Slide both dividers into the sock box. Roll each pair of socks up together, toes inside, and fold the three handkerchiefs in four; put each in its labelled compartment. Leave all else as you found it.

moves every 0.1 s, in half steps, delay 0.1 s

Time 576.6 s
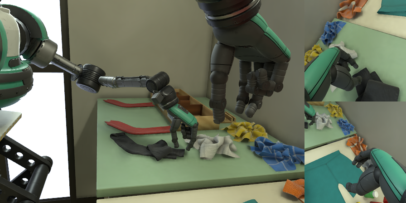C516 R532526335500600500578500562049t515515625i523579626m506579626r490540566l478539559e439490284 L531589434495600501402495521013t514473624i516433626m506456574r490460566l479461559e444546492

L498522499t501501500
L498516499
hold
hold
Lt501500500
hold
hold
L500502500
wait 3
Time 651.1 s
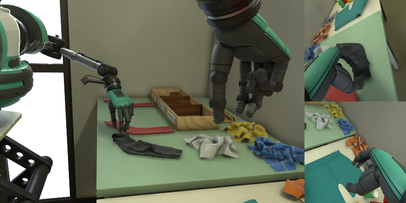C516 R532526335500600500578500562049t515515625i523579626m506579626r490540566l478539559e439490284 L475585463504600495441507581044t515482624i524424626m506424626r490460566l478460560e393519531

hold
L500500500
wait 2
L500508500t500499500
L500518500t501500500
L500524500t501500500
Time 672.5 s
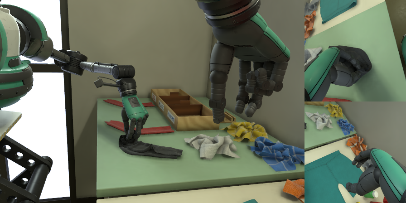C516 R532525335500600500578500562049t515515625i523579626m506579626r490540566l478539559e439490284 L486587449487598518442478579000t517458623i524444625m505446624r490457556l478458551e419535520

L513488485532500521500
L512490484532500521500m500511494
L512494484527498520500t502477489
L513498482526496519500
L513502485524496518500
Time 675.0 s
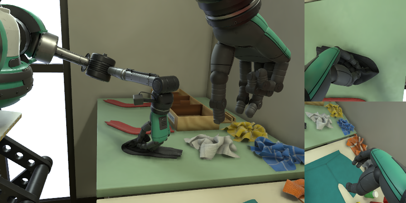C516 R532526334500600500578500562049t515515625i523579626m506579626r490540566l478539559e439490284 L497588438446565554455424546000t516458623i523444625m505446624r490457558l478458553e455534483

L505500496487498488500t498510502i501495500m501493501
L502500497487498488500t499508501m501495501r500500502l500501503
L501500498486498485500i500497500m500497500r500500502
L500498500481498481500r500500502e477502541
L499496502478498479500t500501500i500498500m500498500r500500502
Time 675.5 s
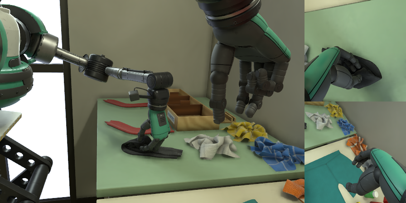C516 R532526335500600500578500562049t515515625i523579626m506579626r490540566l478539559e439490284 L498588437454576545445436554015t515468625i524439625m506439625r490459563l478461559e452535489

L499496502477498478500r500500502
L499498502478498476500t500502500i500498500m500498500
L499496502478498476500r500501501
L498496503477498478500t500502500i500498500m500498500r500501501
L498498503477496478500m500499500
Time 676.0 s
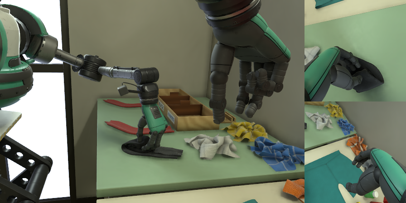C516 R532526335500600500578500562049t515515625i523579626m506579626r490540566l478539559e439490284 L499588437471591529434459563019t515470624i524436625m506436625r490459566l478461559e444537501

L496500505476496475500
L495500504476498475500
L494500505476498475500t500501500m500499500
L495500506476498475500
L492500507476498475500
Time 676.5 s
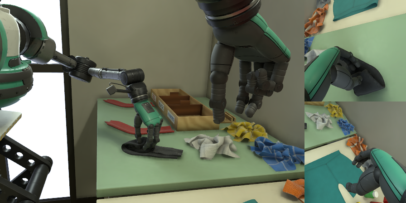C516 R532526335500600500578499562049t515515625i523579626m506579626r490540566l478539559e439490284 L499588437491599509427487567021t515471624i524435625m506435625r490460566l478461559e431540511

L492502507476498475500
L494502505475496474500i500499500
L494502505476496472500
L494502505481498479500
hold
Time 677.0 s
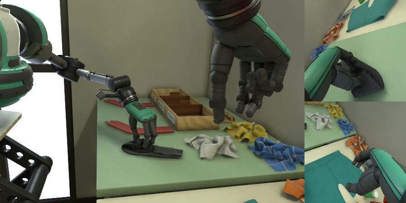C516 R532526335500600500578499562049t515515625i523579626m506579626r490540566l478539559e439490284 L498588438514598489426518564022t515472624i524434625m506434625r490460566l478461559e416542518

L500500500497500498500t501501500
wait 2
Lt500501500
hold
L500502500
L500504500
L500506500
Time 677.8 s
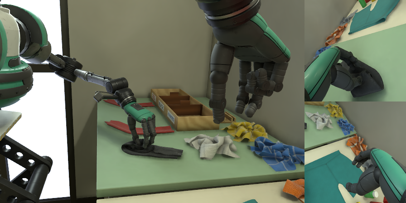C516 R532526335500600500578500562049t515515625i523579626m506579626r490540566l478539559e439490284 L498589438516598486426521564023t515472624i524434625m506434625r490460566l478461559e413542519

L500506500
L501506498
hold
L500504500
Lt500502501
hold
L500504500
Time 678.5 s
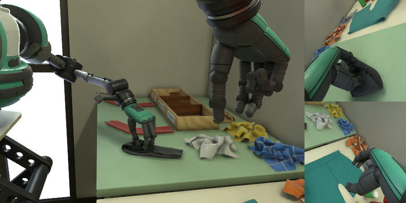C516 R532526335500600500578499562049t515515625i523579626m506579626r490540566l478539559e439490284 L498590437516598486426521564022t515472624i524434625m506434625r490460566l478461559e413542519

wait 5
L499486502t500502500i500501500
L499466502
L502454501
L499454502t500502500i500498500m500498500
L488470509t500501500
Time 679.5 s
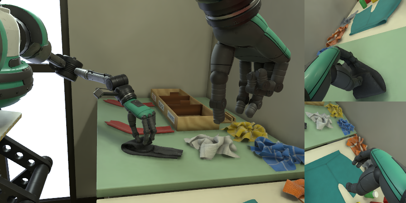C516 R532526335500600500578500562049t515515625i523579626m506579626r490540566l478539559e439490284 L498584438516598486426521564024t515473625i524435625m506434625r490460566l478461559e414541520

L479488519502502501500t500501500i500497500m500497500
L471502526t500501500
L470504527503502502500t500502500i500498500m500498500
L470504527t500502500i500497500m500498500
L472504524
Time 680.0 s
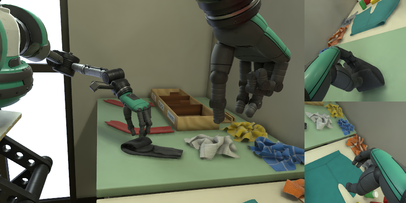C516 R532526335500600500578500562049t515515625i523579626m506579626r490540566l478539559e439490284 L493581442515598487427520565029t515475625i524431625m506431625r490460566l478461559e409536524

L481502516500500503500
hold
hold
hold
hold
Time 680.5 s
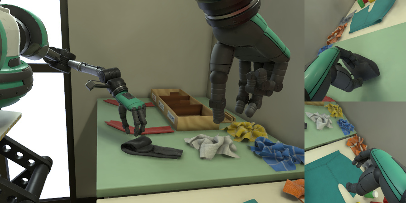C516 R532526335500600500578500562049t515515625i523579626m506579626r490540566l478539559e439490284 L489582445514598488426518565032t515476625i524429625m506429625r490460566l478461559e405533526

L500500500
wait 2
L498514499502500501500t500502500i500499500m500499500
L497528498503500502500t500503500m500498500
L494536498502500504500t500504500i500497500m500497500
L496534499502500504500
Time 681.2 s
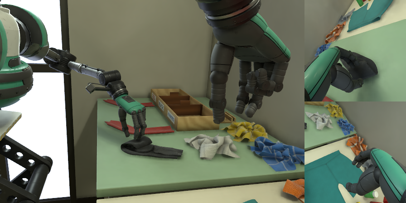C516 R532526335500600500578500562049t515515625i523579626m506579626r490540566l478539559e439490284 L489585445512599489426516565035t514478625i524428625m507428625r490460566l478461559e405535525

L498526499
L498518499m500499500
L498514499
L498512499
L500508500
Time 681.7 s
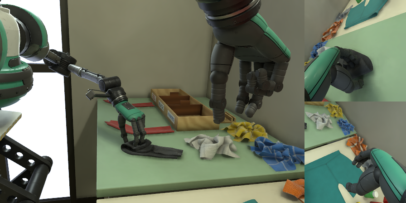C516 R532526335500600500578499562049t515515625i523579626m506579626r490540566l478539559e439490284 L488591445511599490426515566040t514481625i524426625m507426625r490460566l478461559e405537524

hold
hold
Li499500500
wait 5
Lm499500501
hold
Li501501500
L499504502
hold
L500504500502500501500m501500500
hold
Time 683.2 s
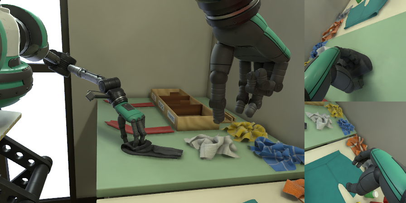C516 R532526335500600500578499562049t515515625i523579626m506579626r490540566l478539559e439490284 L488591445512599490426516566040t514481625i524426625m506426625r490460566l478461559e405537524

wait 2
Lt501497500i499501500m500501500
L501502498t501492499i499503500m500503500r500500499l501500499
L502502497t500496500i500504500m500504500r499500500l501500500
L502502497t501492498i500504499m500504499r500500499
L502502497t500500501i500502500m500501500r500500501l500500501
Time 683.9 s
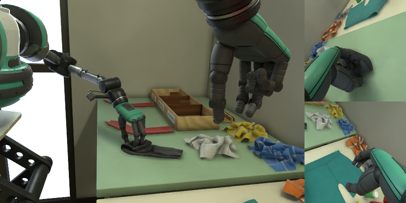C516 R532526335500600500578499562049t515515625i523579626m506579626r490540566l478539559e439490284 L489591445512599490426515566032t515475624i524429625m506428625r490460566l479461559e406538524

L504502498t500499500
L504502498t500493499i499504500m500503500r500500499l500500499
L504502498t502480494i499510498m500509498r500500497l500500497
L505502496t502474490i499514496m499513496l501500497
L505502496t502480492i499512496m499512496r500500497l501499497
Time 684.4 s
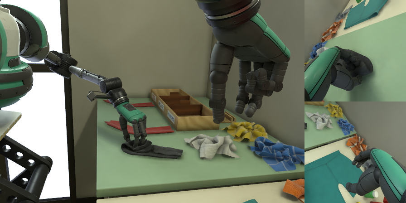C516 R532525335500600500578499562049t515515625i523579626m506579626r490540566l478539559e439490284 L490591444511599490426515566017t516466622i523434625m506433624r490460565l479461558e407538523

L502502497t501487495i499509497m500508498r500500497
L502502497i499509497m500507498r500500497l501500498
L502502497t501486495i499510498m500508498r500500497l500500498
L505502496t502485494i499511497l500500498
L505502496m500509498r500499497l500500498
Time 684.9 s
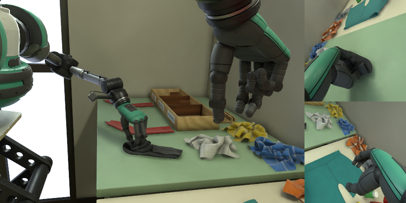C516 R532525335500600500578499562049t515515625i523579626m506579626r490540566l478539559e439490284 L491591443511599490426515566003t516458620i523439624m506439623r490460560l479461554e408539522

L505502496t501483493i498512496m499510497l500499498
L502502497
L504502495t501482492i498512496r500499498
Li498513496m500509496l500499499
Lr499499499
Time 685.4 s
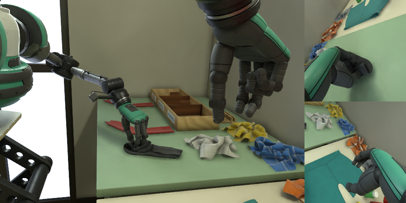C516 R532525335500600500578499562049t515515625i523579626m506579626r490540566l478539559e439490284 L492591442511599490426515566003t517458621i524440624m505441623r490459557l479459552e409540522

L502502501t501481492m500510496r499498499
hold
Li498513495
L500502500t502480491i498514495m500510496
hold
L500502500502500501500t501479491
L503496500505498506500m499511495
L505490496510496513500
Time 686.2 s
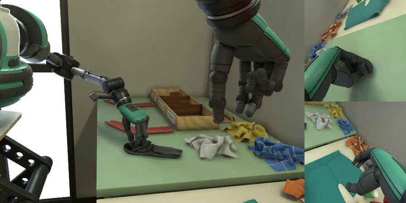C516 R532525335500600500578499562049t515515625i523579626m506579626r490540566l478539559e439490284 L492591442511599491426514566002t517459622i525441625m506442624r490457556l478459551e410540522

L506486495513496517500i497514495
L506484495514496518500t501478490
L505482496515496516500
L505482496514494515500i497514495m500511495
L508486496514494518500
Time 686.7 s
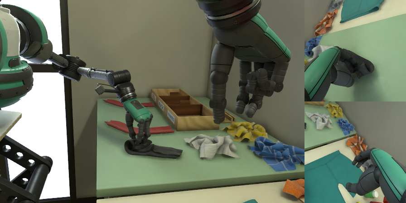C516 R532526335500600500578500562049t515515625i523579626m506579626r490540566l478539559e439490284 L493588441497600502423496564002t517459623i525441625m506442624r490457556l478459551e418541518

L512490494515492521500i496515495
L516490492516492522500t501477489m499512494
L516492492518492523500i497515494m498512495
L515490493518492523500t502476489
L513492492516490522500
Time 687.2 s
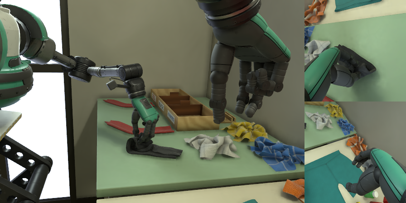C516 R532526335500600500578500562049t515515625i523579626m506579626r490540566l478539559e439490284 L495585440478597514422474556002t517460623i524442626m506444624r490457556l478459551e430540511

L515490493516490522500
L515492493516492522500
L518496493517490525500
L519500491515488526500
L520502493515486526500
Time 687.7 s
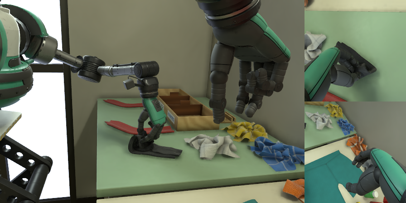C516 R532526335500600500578500562049t515515625i523579626m506579626r490540566l478539559e439490284 L498583439458587524425451544001t516460623i524443625m505444624r490457556l478459551e442538501

L520504493514488525500
L520504493514488525500
L520502493514488525500
L519504494512486524500
L522508494510488520500e530476453
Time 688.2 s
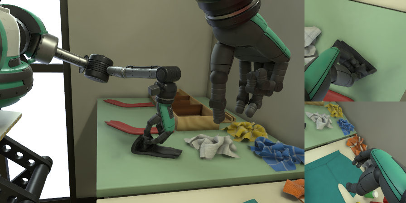C516 R532526335500600500578500562049t515515625i523579626m506579626r490540566l478539559e439490284 L503584437436572528434430530001t516460623i524443625m505445624r490457556l478459551e453535487

L522510494507488518500e529470454
L524508495507488515500
L518506496504490511500
L511508496502494504500
L508506496501496498500
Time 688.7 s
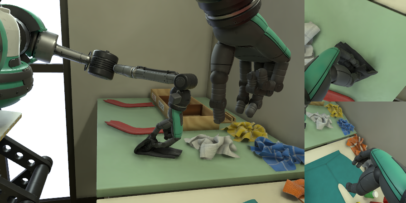C516 R532526335500600500578500562049t515515625i523579626m506579626r490540566l478539559e439490284 L507585436424561524443420519001t516460623i524443625m505445624r490457556l478459551e459530475

L508508499501496498500
L506504499501496498500
hold
hold
hold
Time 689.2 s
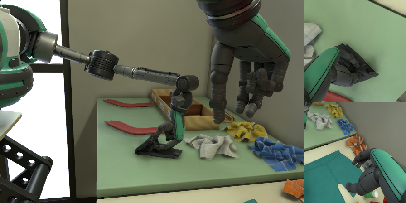C516 R532526335500600500578500562049t515515625i523579626m506579626r490540566l478539559e439490284 L508587435424561523441421517001t516460623i524443625m505445624r490457556l478459551e460530473

L503500500498500493500t502477490i497512495m500509495r500500501
L506500499494500488500t501488496i498506498m501504498r500501502l500501501
L508500499495498484500t499501500i499499500m501498501r500502505l501502505
L508500499495498484500t499506501i500497500m501496501r500502508l501502508
L507500498495498484500t499508501i501496500m501494501
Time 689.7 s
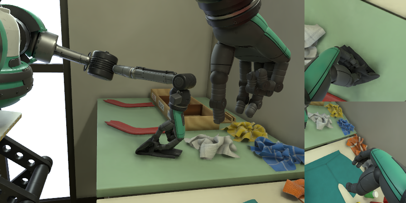C516 R532526335500600500578500562049t515515625i523579626m506579626r490540566l478539559e439490284 L510587435430568521435427519005t516462624i523442625m506443625r490459560l479460554e459531476

L506500499495498484500r500501505
L503498500494498478500t500504500i500497500m500496500r500500502
L500498500491500471500r500500501
L497496500491500468500
L497496500490500470500t500501500i500498500m500499500
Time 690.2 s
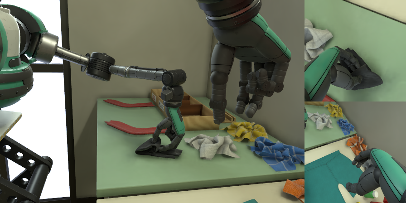C516 R532526335500600500578499562049t515515625i523579626m506579626r490540566l478539559e439490284 L512587435444582516422442522018t515470625i524437625m506437625r490460566l479461559e455533485

L497496500490500470500
L497498500491500468500t500502500i500498500m500498500
L497498500491500468500e468506546
L496498502490500470500
L493498502490500470500
